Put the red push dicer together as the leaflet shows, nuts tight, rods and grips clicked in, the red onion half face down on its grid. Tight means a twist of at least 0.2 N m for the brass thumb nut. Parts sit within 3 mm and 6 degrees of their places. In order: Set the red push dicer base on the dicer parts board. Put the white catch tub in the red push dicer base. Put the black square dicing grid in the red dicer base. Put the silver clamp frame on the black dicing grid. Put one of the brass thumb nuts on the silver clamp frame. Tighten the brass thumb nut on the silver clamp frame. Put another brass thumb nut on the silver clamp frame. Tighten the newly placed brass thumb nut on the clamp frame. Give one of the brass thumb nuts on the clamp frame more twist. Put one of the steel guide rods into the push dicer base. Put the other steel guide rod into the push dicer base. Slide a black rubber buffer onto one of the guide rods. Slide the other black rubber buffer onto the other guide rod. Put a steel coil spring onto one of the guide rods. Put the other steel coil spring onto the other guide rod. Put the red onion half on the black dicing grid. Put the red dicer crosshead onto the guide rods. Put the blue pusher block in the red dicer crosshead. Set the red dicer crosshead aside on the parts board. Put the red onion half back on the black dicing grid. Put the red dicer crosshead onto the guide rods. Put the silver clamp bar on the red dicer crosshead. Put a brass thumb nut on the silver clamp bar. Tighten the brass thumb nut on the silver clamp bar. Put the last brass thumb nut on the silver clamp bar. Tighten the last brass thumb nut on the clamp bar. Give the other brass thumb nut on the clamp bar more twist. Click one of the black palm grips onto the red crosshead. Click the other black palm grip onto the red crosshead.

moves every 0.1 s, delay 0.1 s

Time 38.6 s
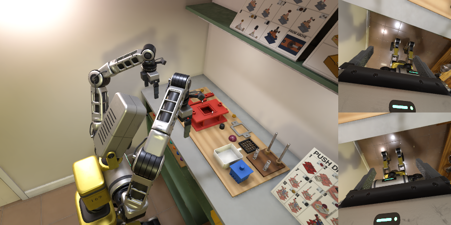C541 R510655407500600500546500411110e483635350 L478660478500600500546500411110e415640479

hold
R500499500 L500499500
R500495500e500495500 L500495500e500495500
R500489500e500488500 L500489500e500489500
R500484500e500483499 L500484500e500483500
R500480500e500480500 L500480500e500480500
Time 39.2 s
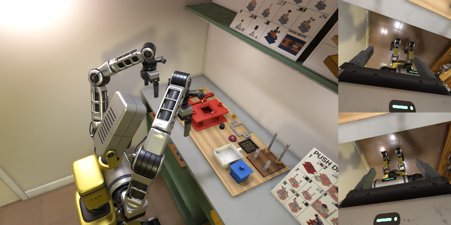C541 R510651407500600500546500411110e483631350 L478657478500600500546500411110e415636479

R500475500e500479502 L500476500e502478499
R500474500e496478505 L500475500e502478498
R500476500e492477505 L500476500e501478497
R500478500e495478502 L500478500e500478498
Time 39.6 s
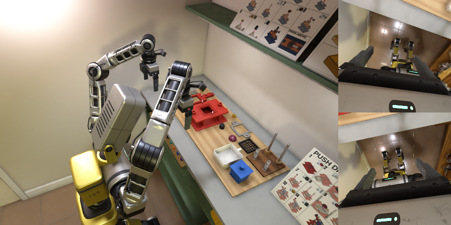C541 R510641407500600500546500411110e482621352 L478646478500600500546500411110e416626479

R500479500e500479500 L500479500e500479500
R500479500e500479500 L500479500e500479500
R500479500e498478501 L500479500e500479499
R500480500e502480499 L500480500e500480501
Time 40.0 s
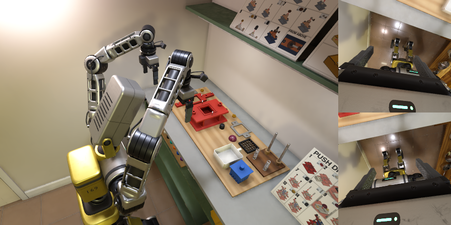C541 R510632407500600500546500411110e481612352 L478637478500600500546500411110e416617478

R500480500e500480499 L500479500e500479500
R500481500e503480498 L500480500e500480502
R500480500e503480498 L500480500e500480502
R500479500e501480499 L500480500e500480501
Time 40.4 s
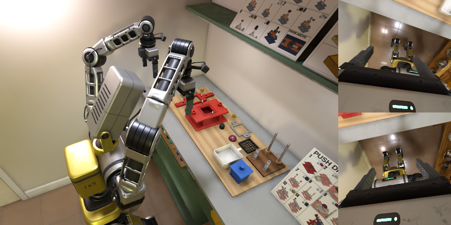C541 R510623407500600500546500411110e482603351 L478628478500600500546500411110e416608479

R500478500e495478503 L500478500e500478497
R500479500e498479501 L500479500e500479499
R500480500e501480500 L500480500e500480501
R500481500e502480499 L500481500e500480502
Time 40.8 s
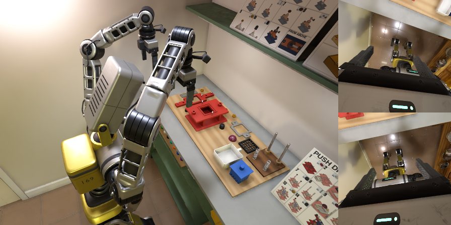C541 R510613407500600500546500411110e482594352 L478619478500600500546500411110e416599479

R500480500e500479500 L500480500e500479500
R500479500e501480499 L500480500e500479500
R500482500e507481496 L500482500e499480502
R500487500e506482494 L500487500e497482504
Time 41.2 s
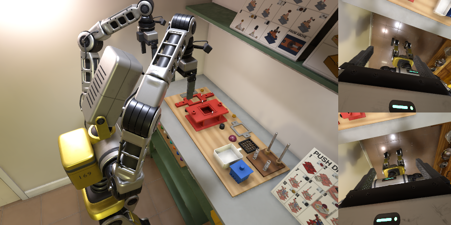C541 R510605407500600500546500411110e483585351 L478610478500600500546500411110e416590479

R501493500e501488497 L500493500e498489502
R500497500e499496499 L500497500
hold
hold
